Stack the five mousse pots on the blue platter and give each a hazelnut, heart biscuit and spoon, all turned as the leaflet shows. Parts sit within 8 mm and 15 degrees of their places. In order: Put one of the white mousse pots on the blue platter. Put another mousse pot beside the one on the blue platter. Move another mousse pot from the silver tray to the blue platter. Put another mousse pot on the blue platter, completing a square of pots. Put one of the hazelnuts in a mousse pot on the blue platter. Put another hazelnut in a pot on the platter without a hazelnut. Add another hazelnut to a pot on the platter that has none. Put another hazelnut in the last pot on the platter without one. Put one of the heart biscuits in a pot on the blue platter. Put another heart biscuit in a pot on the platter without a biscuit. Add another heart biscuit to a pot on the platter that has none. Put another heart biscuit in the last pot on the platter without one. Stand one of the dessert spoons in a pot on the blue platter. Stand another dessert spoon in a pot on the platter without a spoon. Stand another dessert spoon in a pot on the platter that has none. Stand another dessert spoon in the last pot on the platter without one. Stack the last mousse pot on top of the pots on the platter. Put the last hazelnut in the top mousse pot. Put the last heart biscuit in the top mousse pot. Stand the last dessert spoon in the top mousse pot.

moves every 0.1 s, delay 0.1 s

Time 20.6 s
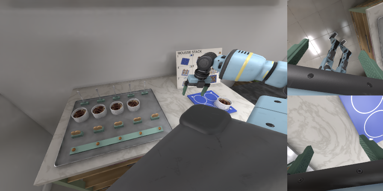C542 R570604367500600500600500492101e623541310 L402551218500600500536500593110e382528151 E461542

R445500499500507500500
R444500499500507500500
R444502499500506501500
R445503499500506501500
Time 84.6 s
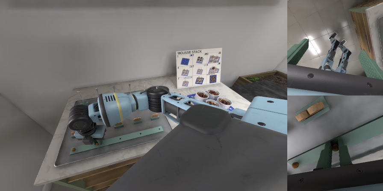C542 R444629303500600500600500503015e517574329 L402551218500600500536500593110e382528151 E461542

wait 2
R500494500
R501488500
R506482503500498500500
R514479507500496500500e512487512
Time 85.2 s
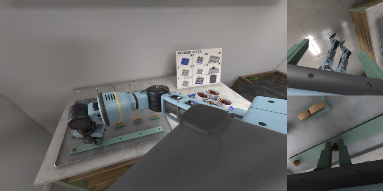C542 R444626303500600500600500503015e518572330 L402551218500600500536500593110e382528151 E461542

R527477514500493500500
R539479519500492500500
R546482522499491500500
R548485523499491499500
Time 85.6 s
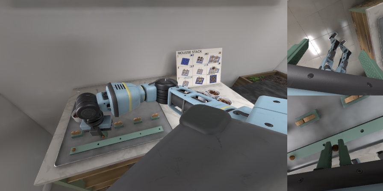C542 R458616309499600500599501513015e533567338 L402551218500600500536500593110e382528150 E461542

R549488523500491499500
R550490523500491499500e553487510
R549492523500491499500
R549491524500491500500
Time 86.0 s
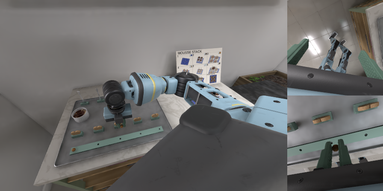C542 R479611319500600500596500527015e556562342 L402551218500600500536500593110e382528151 E461542

R550493524500491500500
R550493524500491499500
R549494523500491499500
R550495523500491499500
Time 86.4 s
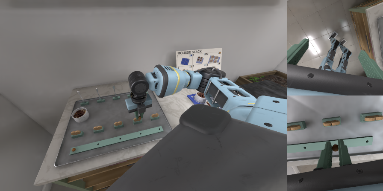C542 R501608330499600500592501540015e581558339 L402551218500600500536500593110e382528151 E461542

R550496524500492500500
R549496524500492500500
R550497524500491499500
R550497524500491499500
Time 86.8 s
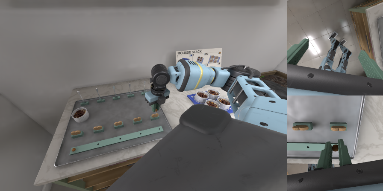C542 R522606340499600500586501552015e602551330 L402551218500600500536500593110e382528151 E461542

R550497524500491500500
R550498524501491500500
R551498523501491499500
R550499523500491499500
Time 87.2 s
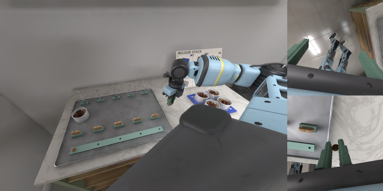C542 R544605351499600500578501563015e617544318 L402551218500600500536500593110e382528151 E461542

R550500524500491500500e520489477
R550501524500491500500e517494479
R550501523500491499500e513493482
R550502523501491499500e510492485
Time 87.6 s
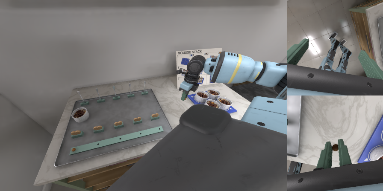C542 R566605361499600499569501573015e624540309 L402551218500600500536500593110e382528151 E461542

R550504523500491499500e508496488
R549504523500491500500
R550507523500491500500
R549509522500491499500
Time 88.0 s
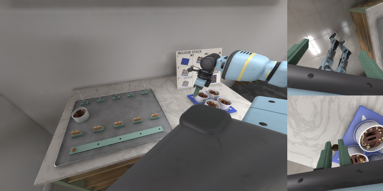C542 R588607371499600499558501581015e626539305 L402551218500600500536500593110e382528151 E461542

R545512521501491499500
R539515519501492499500
R527517513
R515516507
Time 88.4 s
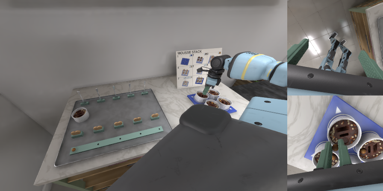C542 R606613380500600499548501588015e624540308 L402551218500600500536500593110e382528151 E461542

R505510503
hold
R500500500
hold
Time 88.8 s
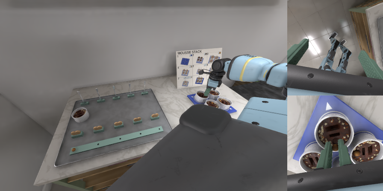C542 R609617381500600500548500588015e624540308 L402551218500600500536500593110e382528151 E461542

R500501500
R500506501
R501511501
R501512501
R500509500
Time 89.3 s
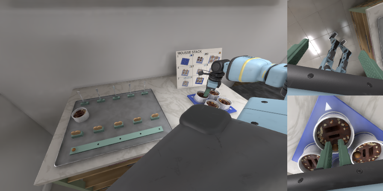C542 R609620382500600500548500588015e623541310 L402551218500600500536500593110e382528151 E461542

R499504500
hold
hold
R500500500
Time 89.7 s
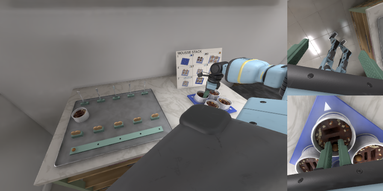C542 R609621382500600500548500588015e623541310 L402551218500600500536500593110e382528151 E461542

R500500500500499500510
R500500500500499500505
hold
hold
hold
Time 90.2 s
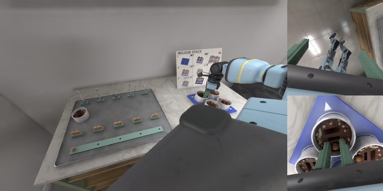C542 R609621382500600500547500588020e623541310 L402551218500600500536500593110e382528151 E461542

hold
R500492500
R499483500500501500500
R493476499500504500500
R484473497500507500500
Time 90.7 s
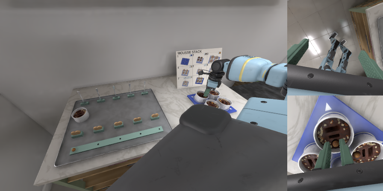C542 R607615382500600500550500587020e624540308 L402551218500600500536500593110e382528151 E461542

R468474494500510501500
R455478492500511501531
R448484490500512500500e496504506
R446489488500512500500e494507509
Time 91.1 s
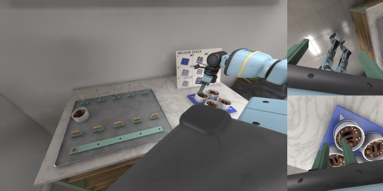C542 R590605378500600500563500578042e624539309 L402551218500600500536500593110e382528151 E461542

R446493485499512501500
R447496484499513501500
R446499482500513500500
R446501481500512500500
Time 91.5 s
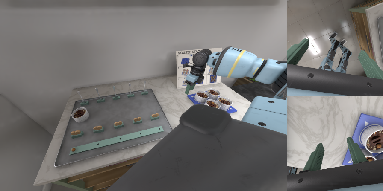C542 R567603371500600500576500564051e620542314 L402551218500600500536500593110e382528151 E461542

R448502479500512501500
R449504477499512501500
R450507476499512500500
R451509475500513500500
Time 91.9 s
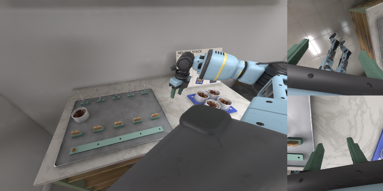C542 R544604361500600500587500550051e612547323 L402551218500600500536500593110e382528151 E461542

R451512473500513501500e474511520
R453515472500512501500e474510519
R459519474500511500500
R465523476500510500500
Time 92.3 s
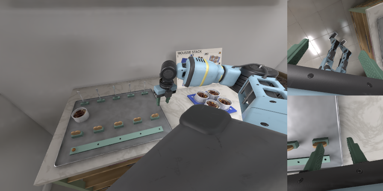C542 R524611349500600500594499533051e600552331 L402551218500600500536500593110e382528151 E461542

R477522484500507501500
R488520492500504501500
R496512497
hold
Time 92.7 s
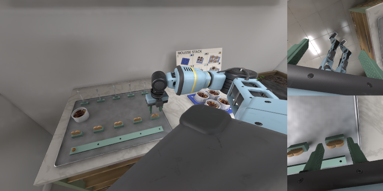C542 R518619344500600500597500526051e594557334 L402551218500600500536500593110e382528151 E461542

R501500500
hold
hold
hold
R500505498
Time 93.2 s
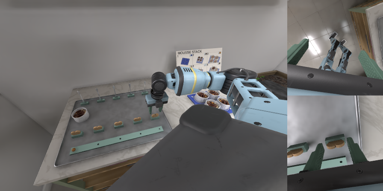C542 R518619344500600500597500526051e595557334 L402551218500600500536500593110e382528151 E461542

R499511496
R499513497
R500512500499500500500
R500510501
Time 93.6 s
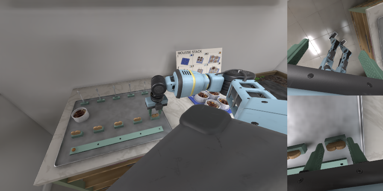C542 R518624343500600500597500526051e594558334 L402551218500600500536500593110e382528151 E461542

R500507500
hold
R500501500
R500500500500500500492
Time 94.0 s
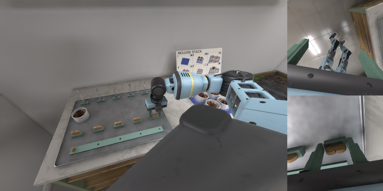C542 R518626343500600500597500526051e594559333 L402551218500600500536500593110e382528151 E461542

hold
hold
R500500500500500500497
hold
R500500500500500500496
R500500500500500500508
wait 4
R500490500
R502479500500499500500
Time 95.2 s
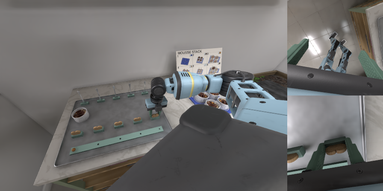C542 R518625343500600499597500526044e594559333 L402551218500600500536500593110e382528151 E461542

R510473502500497500500
R522474504500494500500
R535477507500492500500
R545481509500490500500
